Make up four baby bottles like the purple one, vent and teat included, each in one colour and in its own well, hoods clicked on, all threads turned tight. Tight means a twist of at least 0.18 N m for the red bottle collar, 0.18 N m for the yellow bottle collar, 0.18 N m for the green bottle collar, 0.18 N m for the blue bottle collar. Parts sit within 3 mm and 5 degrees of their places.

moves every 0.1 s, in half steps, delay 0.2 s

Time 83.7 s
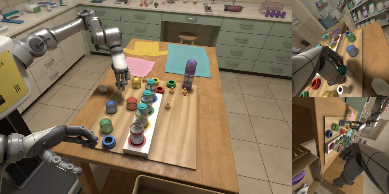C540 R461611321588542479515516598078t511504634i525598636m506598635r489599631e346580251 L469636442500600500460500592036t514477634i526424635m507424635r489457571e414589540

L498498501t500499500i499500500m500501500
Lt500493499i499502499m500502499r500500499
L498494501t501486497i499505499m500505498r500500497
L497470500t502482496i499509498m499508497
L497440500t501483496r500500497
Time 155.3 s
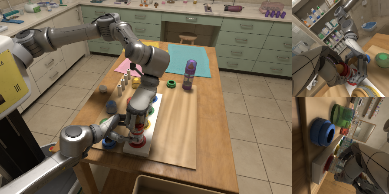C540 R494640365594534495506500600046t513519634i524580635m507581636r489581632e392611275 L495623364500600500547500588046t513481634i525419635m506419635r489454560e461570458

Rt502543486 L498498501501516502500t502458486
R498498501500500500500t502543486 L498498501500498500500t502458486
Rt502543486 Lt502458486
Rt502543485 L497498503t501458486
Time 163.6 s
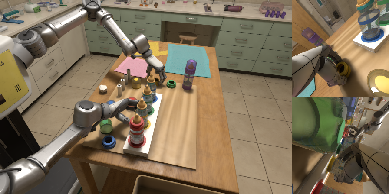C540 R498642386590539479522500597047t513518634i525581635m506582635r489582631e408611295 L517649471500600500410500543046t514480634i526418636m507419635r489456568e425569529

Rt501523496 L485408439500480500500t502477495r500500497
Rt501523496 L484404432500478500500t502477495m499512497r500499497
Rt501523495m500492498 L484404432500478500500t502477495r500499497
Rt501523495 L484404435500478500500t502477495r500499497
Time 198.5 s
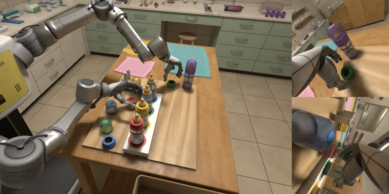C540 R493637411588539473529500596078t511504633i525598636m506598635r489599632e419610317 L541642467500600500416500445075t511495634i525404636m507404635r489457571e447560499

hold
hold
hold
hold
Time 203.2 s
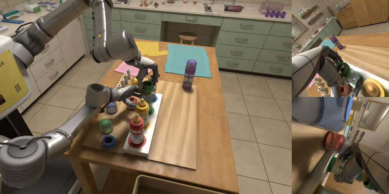C540 R503642409588539472531500595048t513518634i525582635m506582635r489581631e419612319 L505613408500600500428500431047t513482634i526419635m507419635r489453560e447537468

Rt501524495 L499500498t502476495
Rt501524495 L498506501t502476495
Rt501524495 L496512501t502476495
Rt501524495 L496518501t502476495
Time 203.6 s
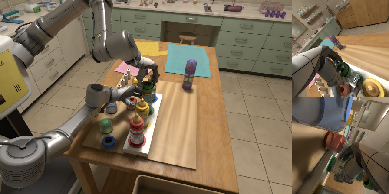C540 R503642408588539472531500595048t513518634i525582635m506582635r489581631e419612318 L505613408500600500427500431047t513482634i526419635m507419635r489453560e447537468

Rt501524495 L496524501t502476495
Rt501524495 L497524500t502476495
Rt501524495 L496520498t502476495
Rt501524495 L496514498t502477495
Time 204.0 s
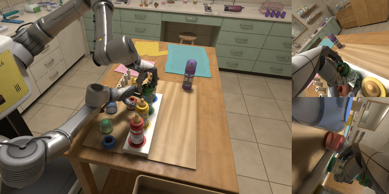C540 R503642408588539472531500595048t513518634i525582635m506582635r489581631e419612318 L504619408500600500427500431047t513482634i526419635m507419635r489453560e448540468

Rt501524495 L497516500500500500500t502477495m499513496
Rt501524495 L499510498t502477495
Rt500524495 Lt502477495
Rt500524495 L497498500t502476496
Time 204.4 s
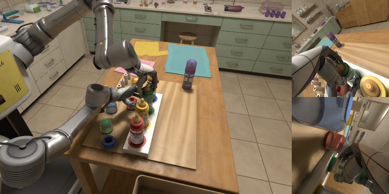C540 R503642408588539472531500595048t513518634i525582635m506582635r489581631e419612319 L504622408500600500427500431047t513482634i526419635m507419635r489453560e449541468

Rt500524495 Lt502476496m500512497
Rt500524495 Lt502476496
Rt500524495 Lt502476495
Rt500524495 L497498500500506500500t502477495i498511498m500511497e499498498
Rt500524495i500488498 L499498498500540500500t502478496i499510498e495500531
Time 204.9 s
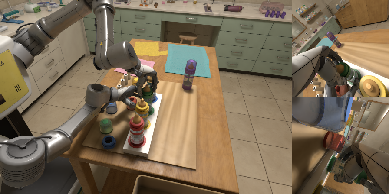C540 R503642408588539472531500595048t513518634i525582635m506582635r489581631e419612319 L504622408500600500427500431047t513483634i526419635m507419635r489453560e449541468

Rt500524495 L497498500500578500500t502479496m500510497
Rt500524495 L497498503499598498500t502480497i499509499
Rt500524495 L496498501499602498500t502480497e481524595
Rt500524495 L497498500499600498500t502481497m499509498
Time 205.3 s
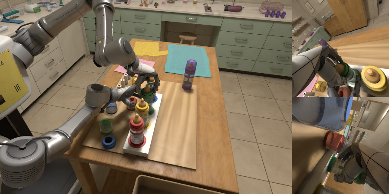C540 R503642408588539472531500595048t513518634i526582635m506582635r489581631e419612319 L504622408500600500404500472048t513483634i526419635m507419635r489453560e447543481

Rt500524495 L497498497500600500500t502481497
Rt500524495 L499500498498602501500t502481497e481520558
Rt500524495 L497500500498600501500t502481497
Rt500524495 L497498500497592500500t502481497
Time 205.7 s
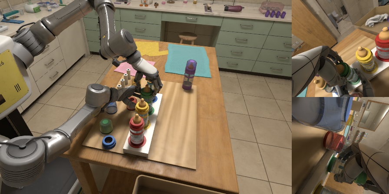C540 R503642408588539472531500595048t513518634i526582635m506582635r489581631e419612318 L505622408500600501415499552048t513483634i526419636m506419635r489453560e442547496

Rt500524495 L498498501497582500500t502482497
Rt500524495 L500500500500580500500t502482497e523556509
Rt500524495 L499500498500584500500t502482497e541592504
Rt500524495 L497500500500590503500t502482497
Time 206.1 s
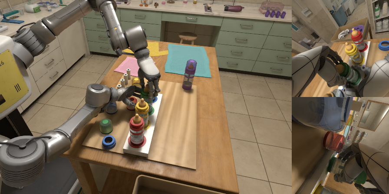C540 R503642408588539472531500595048t513518634i526582635m506582635r489581632e419612319 L505622408501600501454500589048t513483634i526419636m506419635r489453560e443552500

Rt500524495 L494500500500596503500t502482497
Rt500524495 L496500498501602502500t502482497
Rt500524495 L496498498501602502500t501482497
Rt500523495 L496500498501602502500t501482497e549538397
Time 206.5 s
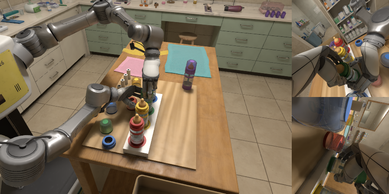C540 R503642409587539472531500595048t513518634i526582635m506582635r489581632e419612318 L505622408501600500530500595048t513482634i526419636m506419635r489453560e452567494

Rt500523495 L496500498501602502500t501482497
Rt500523495 L496498498501590502500t501482497
Rt500523495 L496498498503552500500t501482497m501509497
Rt500523496 L497498500503518500500t501482497
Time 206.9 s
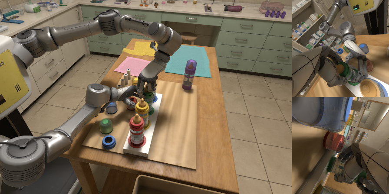C540 R503642408587539472531500595048t513518634i526582635m506582635r489581632e419612319 L505622408500600499580501561048t513483634i526419636m506419635r489453560e460573475

Rt500523496 Lt501482497
Rt500523495m500491497 Lt501482497
Rt500524495 Lt501488499i499506499m500506499
Rt500524495i498488498 L496498498502498499500t500497500i500501500m500502500
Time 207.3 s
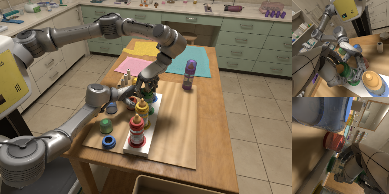C540 R503642409587539471531500595048t513518634i526582635m506582635r489581632e419612319 L505622408500600499584500554048t513482634i526419636m507419635r489453560e460574472

Rt500524495 Lt500501500i500499500m500499500
Rt500524495 L497498500500498500500
Rt500524495 Lt500501500i500499500m500499500
Rt500524495 Lt500501500
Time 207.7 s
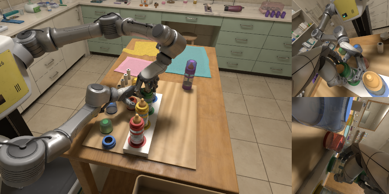C540 R503642408587539472531500595048t513518634i525582635m507582635r489581632e419612318 L504622408500600500583500555051t513484634i526417636m507417635r489453560e460574472

Rt500524495 Lt499504500i500497500m500497500
Rt500524495 Li500496500m500496500
Rt500524495 L497498500500486500500t500502500
Rt500524495 L497498500502444499500i500497500r500502504e486488551
Rt500524495 L496498501502408499500t500499500i500499500r500501506
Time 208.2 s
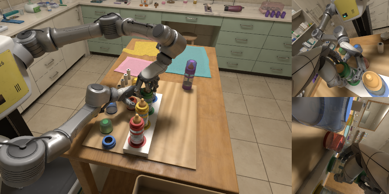C540 R503642408588539472531500595048t513518634i525582635m507582635r489581631e419612318 L505622408500600500581500558059t512487634i526413636m507413636r489453560e460574474

Rt500524495 L496496501499392498500r500501506e458468602
Rt500524495 L496496501497388500500t500499500r500501506
Rt500524495 L497496500497390500500r500501505
Rt500524495 L496496498497394497500r500501504e455442552
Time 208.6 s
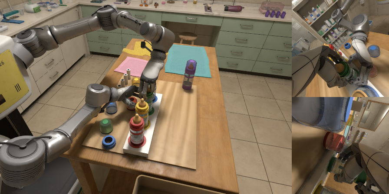C540 R503642409588539472531500595048t513518634i525582635m507582635r489581631e419612318 L505622408500600502520498598059t512487634i526412636m507412636r489455567e452567493

Rt500524495 L496496498497404497500r500501502
Rt500524495 L493496498497414497500e472450513
Rt500524495 L495498497499416498500
Rt500524495 L495498497499414498500
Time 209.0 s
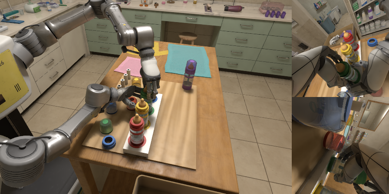C540 R503642408588539472531500595048t513518634i525582635m507582635r489581631e419612318 L505622409499600501445499583058t513486634i526412636m507412636r489457571e444555502

Rt500524495 L496498498499412498500
Rt500524495i500488498 L496498498500404497500
Rt500524495 L497498497500394497500
Rt500524495 L496498495500388497500
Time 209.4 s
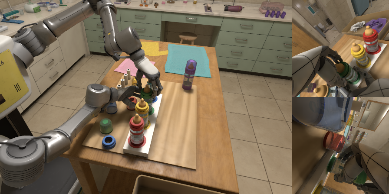C540 R503642409588539472531500595048t513518634i525582635m507582635r489581631e419612318 L504622409499600500408499538058t513486634i526412636m507412636r489457571e444552499

Rt500524495 L496498495502388499500e533482400
Rt500524495 L497496497503388500500
Rt500524495 L496496498503388500500
Rt500524495 L496496498504388499500e524494384
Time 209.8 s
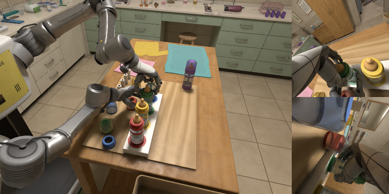C540 R503642408588539472531500595048t513518634i525582635m507582635r489581631e419612318 L505622409499600498409499458058t513486634i526412636m507412636r489457571e450549481

Rt500524495 L496498498504392499500
Rt500524495 L495496497503416500500e510496410
Rt500524495 L495496497501446502500e499488432
Rt500524495 L496494498503474500500
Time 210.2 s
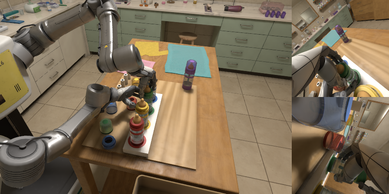C540 R503642408588539472531500595048t513518634i526582635m507582635r489581631e419612319 L504622408501600499461499408058t513486634i526412636m507412636r489457571e454548461

Rt500524495 L496496498503492500500
Rt500524495
Rt500524495
Rt500524495 L497498500500500500500
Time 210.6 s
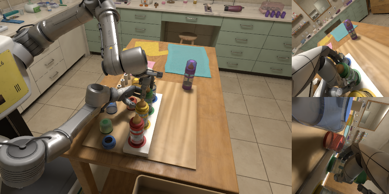C540 R503642408588539472531500595048t513518634i526582635m507582635r489581631e419612319 L504622408500600500473500404058t513486634i526412636m507412636r489457571e453546457

Rt500524495
Rt500524495
Rt500524495 L499500498
Rt500524495
Rt500524495
Rt500524495
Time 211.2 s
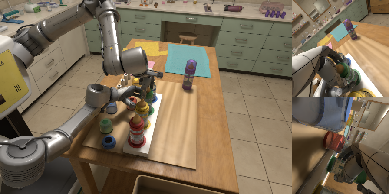C540 R503642408588539472531500595048t513518634i526582635m507582635r489581631e419612318 L505622408500600500473500404058t513486634i526412636m507412636r489457571e453546457

Rt500524495
Rt500524495 Lt501497500i499503500m500503500
Rt500524495 L497498500500502500500t501495500i499505500m500505500
Rt500524495 Lm500505500
Rt500524495 L496498498500502500500t500501500i500505500m500505500
Rt500524495 L497496500500520500500t500501500i500506500m500502500
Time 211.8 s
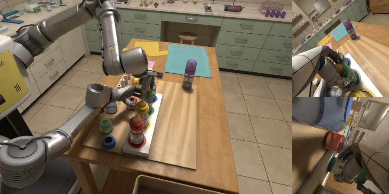C540 R503642408588539472531500595048t513518634i526582635m507582635r489581631e419612319 L505622408500600500472500404052t513484634i525416636m507416636r489457571e453546457

Rt500524495 L497498500500560500500i500506500m500500499e494492542
Rt500524495 L497498500500592500500t500495499i500501499m500502499
Rt500524495 L496498501500604500500t501487499i500502499m500505499r500500498
Rt500524495m499492498 L496498501499604498500t502480497i500505498m500508498r500500497e484510595
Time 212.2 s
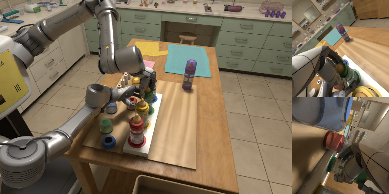C540 R503642408588539472531500595048t513518634i526582635m507582635r489581631e419612319 L505622408500600500438500422051t513486634i525420636m507418635r489457571e452545466

Rt500524495i498488498 L497498500499604498500t501481497i499507499r500500497
Rt500524495 L496498498499606498500t501481497i499508499m499509498r500500497
Rt500524495 L497498500497606500500t501482497r500500497e476524592
Rt500524495 L498498501498604501500t501482498r500500497
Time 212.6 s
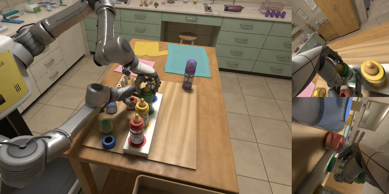C540 R503642408587539472531501595048t513518634i525582635m506582635r489581631e419612319 L504622408500600501401500487048t513483634i526419635m507418635r489457568e448548486

Rt500524495 L497498503498604501500t501482497r500500497
Rt500523495 L498498501497600500500t501482497r500499497
Rt500523495 L498498501497590500500t501483497i499509499m500510498r500499497e491506521
Rt499523495 L500498503500582500500t501483497
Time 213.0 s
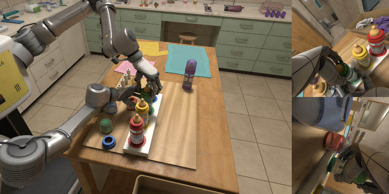C540 R503642409587539471531501595048t513518634i525582635m506582635r489581632e419612319 L504622408500600501419499559048t513482634i526419635m506418635r489456564e443551500

Rt499523495 L500498500500582500500t501483497r500499498e518540500
Rt499523496i499487498 L500500500498584501500t501483497e533570495
Rt499523496 L500498503498590501500t501483497r500499499
Rt499523495m500491497 L498498501501598502500t501483497r499498499
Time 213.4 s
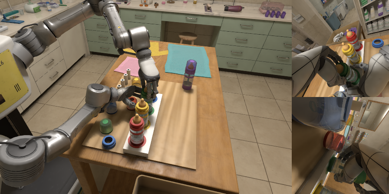C540 R503642408587539471531501595048t513519634i525583636m506582635r489582632e419612319 L504622408501600501468500595048t513482634i526419636m507418635r489455561e445558501

Rt499523495 L497500497501604502500t501483497
Rt499523495 L497498497500606503500t501483497
Rt499523495 L497498500501606502500t501483497e551540393
Rt499523495 L497500500501604502500t501483497
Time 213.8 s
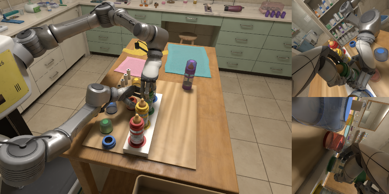C540 R503642408587539471531501595048t513519634i525583636m506582635r489582632e419612319 L505622408501600499540500592048t513482634i526419636m507418635r488453560e454570490

Rt499523495 L497498497501586502500t501483497
Rt499523495 L497498497503546500500t500483497
Rt499523495m500491498 Lt500483497
Rt499523495 Lt500483497
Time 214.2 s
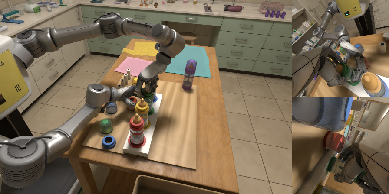C540 R503642408587539472531500595048t513518634i525583636m506582635r489581632e419612318 L505623408500600499584500555048t513482634i526419636m507418635r488453560e460574473

Rt498523495 Lt500483497
Rt498523495 Lt500491499i499505499m500506499
Rt498523495 L497498500500498500500t500499500i500501500m500501500
Rt498523495 L497498500t500501500i500499500m500499500
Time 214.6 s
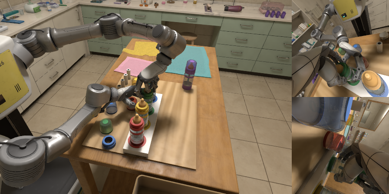C540 R503642408587539472531500595048t513518634i525583636m506582635r489581632e419612318 L504623408500600499584500554048t513482634i526419636m507418635r488453560e460574473

Rt498523495
Rt498523495 L499498498502498499500t500501500i500499500m500499500
Rt498523495 Lt500501500i500499500e502494487
Rt498523495 L496498498t499504500i500496500m500496500
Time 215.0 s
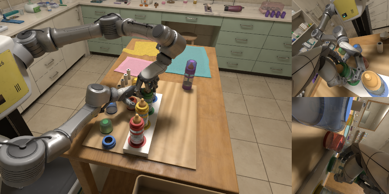C540 R503642408587539472531500595048t513518634i525582636m506582635r489581632e419612318 L505623408500600500583500555051t513484634i526417636m507416636r488453560e460574473

Rt498523495 L496498498500500500500t500503500i499494500r500502505
Rt498523495 L497498500500480500500t500502500r501503507
Rt498523495 L497498500500440500500i500498500r501503507
Rt498523495 L496498501500410500500i500501500r500501506e472484587
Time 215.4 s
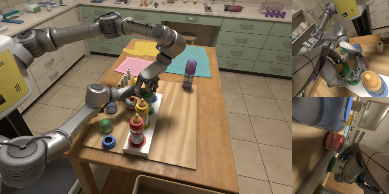C540 R503642408588539472531500595048t513518634i525582636m506582635r489581631e419612318 L505623408500600500580500560059t513486634i525411636m507412636r489455564e460573474

Rt498523495 L494496502499398498500m500501500r500500504
Rt498524495 L496494498497396500500r500500503
Rt498524495 L496496498497396500500t500499500e456460572
Rt498524495 L497498497499400498500
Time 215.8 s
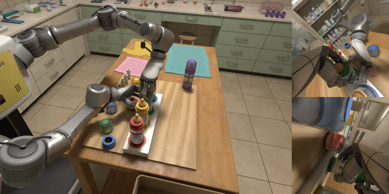C540 R503642409588539472531500595048t513518634i525582636m506582635r489581631e419612318 L505623409500600501522499597059t512487634i525412636m507412636r489456570e452568494

Rt497524495 L496498498497408497500e462444533
Rt497524495 L495496497497416497500
Rt497524495 L495496497496418498500
Rt497524495 L495498497499418498500e492478497
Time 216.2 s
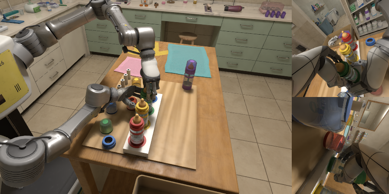C540 R503642408588539472531500595048t513518634i525582636m506582635r489581631e419612318 L505623409500600501455499589058t513486634i525412636m507413636r489456571e444556502

Rt497524495 L496498498499414498500
Rt497524495 L496498498499406498500
Rt497524495 L497498497500400497500e525490449
Rt497524495 L499496496502398499500
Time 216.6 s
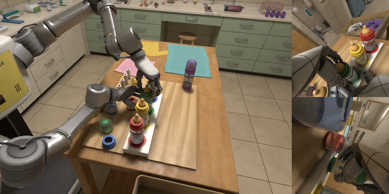C540 R503642408588539472531500595048t513518634i525582636m506582635r489581631e419612318 L504623409499600500410499545058t513486634i525412636m507413636r489456571e444553500

Rt497524495 L496496495502396499500
Rt497524495 L497498497502396499500e530480400
Rt497524495 L497496497502396499500
Rt497524495 L496496498503396500500e520482388
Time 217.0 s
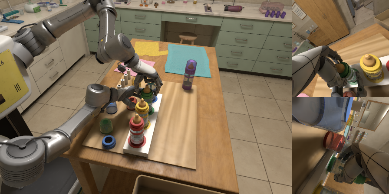C540 R503642408588539472531500595048t513518634i525582636m506582635r489581631e419612318 L505623408500600498408499462058t513486634i525412636m507413636r489456571e450549484

Rt497524495 L496498498503396500500e516486386
Rt497524495 L497496497503396500500
Rt497524495 L495496497503416500500
Rt497524495 L496498498504456502500
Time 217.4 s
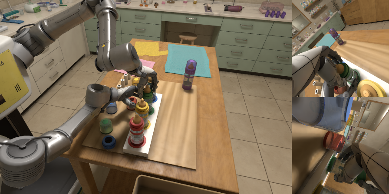C540 R503642408587539472531500595048t513518634i525582636m506582635r489581631e419612319 L505623408501600498458499409058t513486634i525412636m507413636r489456571e453546463

Rt496524495
Rt496524495
Rt496524495
Rt496524495 L496498498t500497500i500503500m500504500
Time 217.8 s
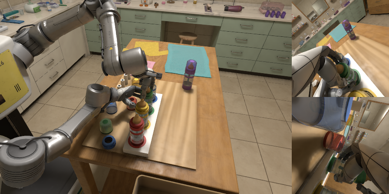C540 R503642408588539472531500595048t513518634i525582636m506582635r489581631e419612319 L505623408500600500469500405058t513486634i525412636m507413636r489456571e454547458

Rt496524495 L496498498500502500500t501495500i500505500m500505500
Rt496524495 Lm500506500
Rt496524495 L497498500499502498500t500501500i500505500m500506500
Rt496524495 L497498500499520498500i500506500m500501500
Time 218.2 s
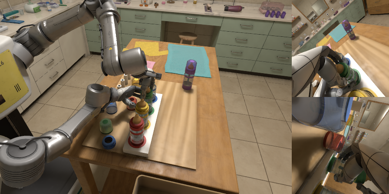C540 R503642408588539472531500595048t513518634i525582636m506582635r489581631e419612319 L504623408500600500468500405051t513484634i525416636m507417636r489456571e454547458

Rt496524495i500488498 L497498500500560500500i500506500e494494539
Rt496524495 L497498500500590500500t500498500i500502499m500502499
Rt496524495 L497498500500602500500t501491499i500503499m500505499r500500499
Rt496524495i499488498 L497498500500604500500t501484498i500506498m500508498r500500497e484510595
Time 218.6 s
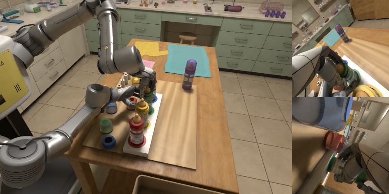C540 R503642408588539472531500595048t513518634i525582636m506582635r489581631e419612319 L505623408500600500435500424051t513486634i525420636m507418636r489456571e452546467

Rt496524495 L497498500499604498500t502480497i499508499m500509498
Rt496524495 L496498498499604498500t501481498r500500497
Rt496524495 L496498501499604498500t501481498i499509499m499510498r500500497e475524590
Rt496524495 L496498501498604501500t501481497r500500497
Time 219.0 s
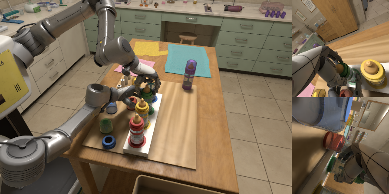C540 R503642409588539472531500595048t513518634i525582636m506582635r489581631e419612319 L504623408500600501401500490048t513484634i526420635m507420635r489456568e448549487

Rt496524495 L497498500498604501500t501482497r500500497
Rt496524495 L498498501497598500500t501482497m500510497r500499497e481510540
Rt496524495 L498498501497590500500t501482497r500499497
Rt496523495 L498498501498582501500t501482497i499510498r500499497
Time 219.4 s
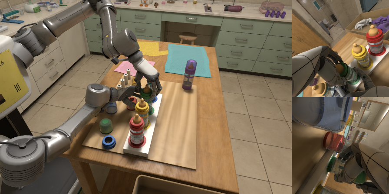C540 R503642409588539472531500595048t513518634i525582636m506582635r489581631e419612318 L504623408500600501420500560048t513483634i526420636m506419636r489456564e443552500

Rt496523495 L501498502500580500500t501482497r500499498e518540500
Rt495523495 L500498500500584500500t501482497r500499498e533570495
Rt495523495m500491497 L498498501500590503500t501482497r500499499
Rt495523495 L498498501500596503500t501482497r500499499
